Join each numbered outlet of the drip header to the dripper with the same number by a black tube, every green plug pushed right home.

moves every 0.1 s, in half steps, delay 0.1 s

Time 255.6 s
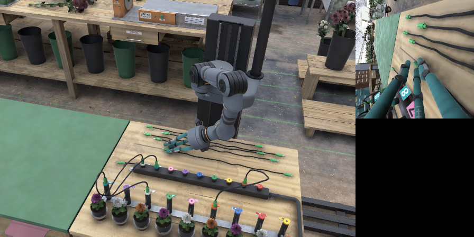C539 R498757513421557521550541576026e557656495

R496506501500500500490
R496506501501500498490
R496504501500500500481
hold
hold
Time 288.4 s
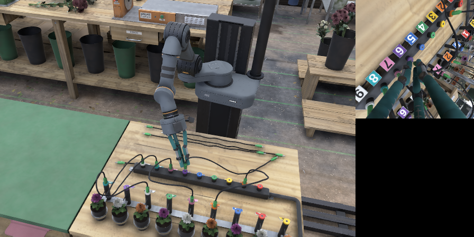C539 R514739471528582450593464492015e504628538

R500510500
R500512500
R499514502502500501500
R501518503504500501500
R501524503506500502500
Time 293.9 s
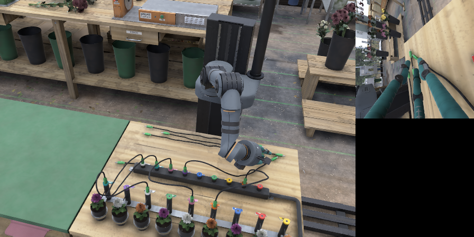C539 R606747489568558545525540412026e552653488

R508522515502502501500
R504512508500502500500
hold
hold
hold
R512504508
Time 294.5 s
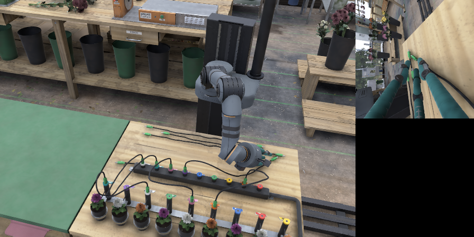C539 R607751491569557545523541412026e553657486

R526508518
R538510526
R540514527
R533518523
R524520518
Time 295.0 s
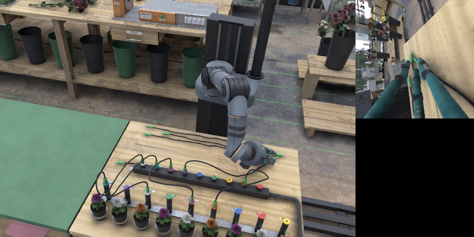C539 R614753496569557545523541412026e559657486

R515520511
R510518507
R505512504
hold
R502504501499500502490
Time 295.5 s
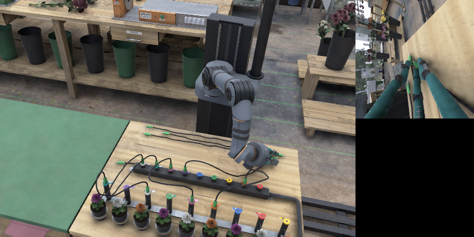C539 R618757499569557545523541412026e563660485

R502504501499500502490
R502504501500498500490
R501502503500498500478
R500500500500500500500
R500500500
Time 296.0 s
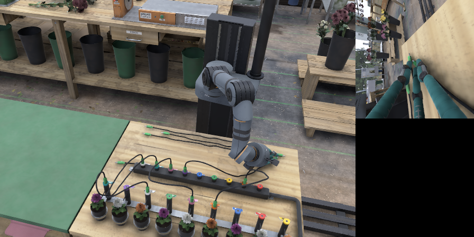C539 R619758499568557545524541412016e563660485

hold
hold
hold
hold
R494490492497500503500
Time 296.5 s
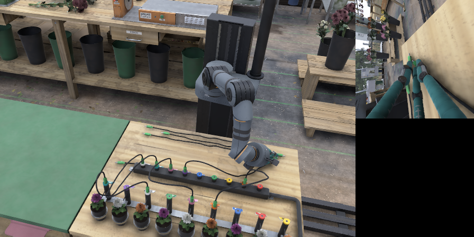C539 R619758499568557545524541412015e563660485

R485478481493500508500
R474462469491500516500
R462450459487498521500
R449440455484496524500
R436436457482492526500
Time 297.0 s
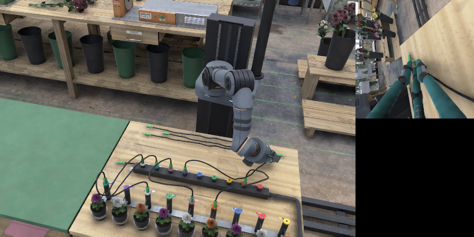C539 R613750493562567541520537409015e561648490

R421436463480488523500
R413438469481486521500
R411440470481486521500
R411440470481486521500
R410440472481484521500
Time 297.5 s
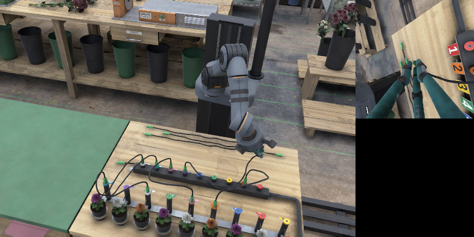C539 R593733483542585531522523405014e555631504

R408440472480484523500
R408442472480484523500
R408444472481484521500
R405448470481484521500
R403452470481486521500
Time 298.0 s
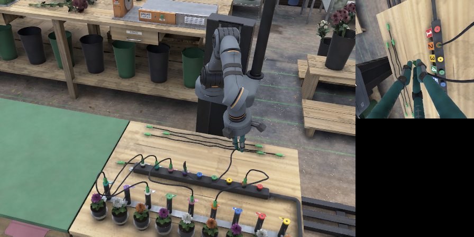C539 R568717475521596517532510406014e548622516

R401458467480486519500
R401466467480486519500
R399474467480486519500
R397478466480486517500
R399484467479486514500
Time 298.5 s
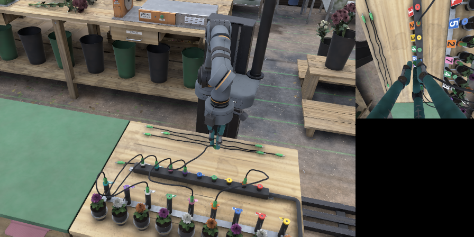C539 R542706467503600500543499410014e542619524

R399492469479488514500
R399500469479488512500e457500518
R399504467480488511500
R399508467478488510500
R401512467478488510500
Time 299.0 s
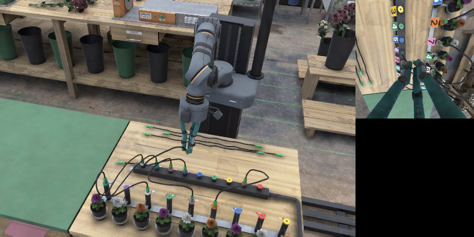C539 R514704458492598481554488417014e531619528

R403514468481488509500
R403516468481490509500
R403516468481490509500
R403514468479488508500
R404514466479488508500
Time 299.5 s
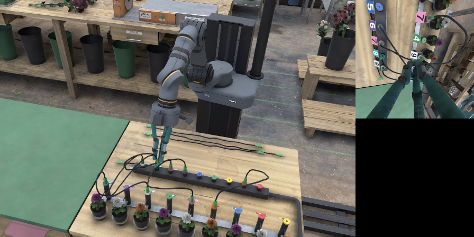C539 R488708449487592463564479426014e518622528

R406518467481488509500
R415526469483490507500
R430536476484490505500
R455544484488492505500
R478548491493494502500
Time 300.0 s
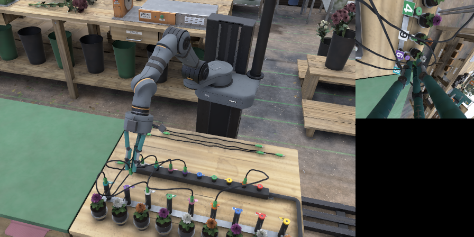C539 R464714441485584448572473436014e502630527

R495542494497496501500
R501532498
R502516501
hold
hold
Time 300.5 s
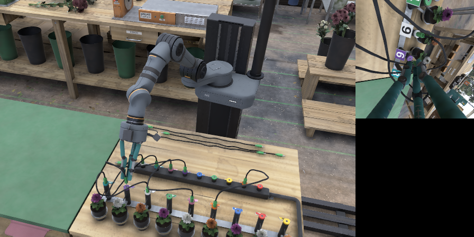C539 R460724440486582445575473439014e497635526

hold
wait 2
R498508499
R496514501
R496516501498498499500
R498512499
